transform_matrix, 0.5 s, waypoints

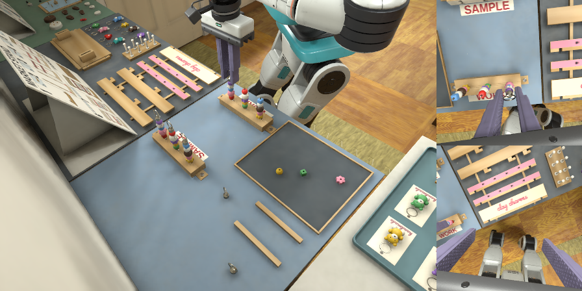R 367 69 262, 0 0 -100, 0 -100 0, 128. L 319 293 102, 0 0 -100, 56 -83 0, 23. Base. Camera 423 913 565, -5 -64 -77, -98 18 -8
right matrix: 1.000 -0.001 0.002 0.367 -0.001 -1.000 0.000 0.069 0.002 0.000 -1.000 0.262; gripper: 0.128
left matrix: 0.827 0.563 -0.005 0.319 0.563 -0.827 0.000 0.293 -0.004 -0.003 -1.000 0.102; gripper: 0.023
base: 0.000 0.000 0.000

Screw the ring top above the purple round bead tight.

right matrix: 1.000 -0.001 0.001 0.367 -0.001 -1.000 0.000 0.068 0.001 0.000 -1.000 0.262
left matrix: 0.978 0.209 -0.004 0.319 0.210 -0.978 0.001 0.293 -0.004 -0.002 -1.000 0.102; gripper: 0.014
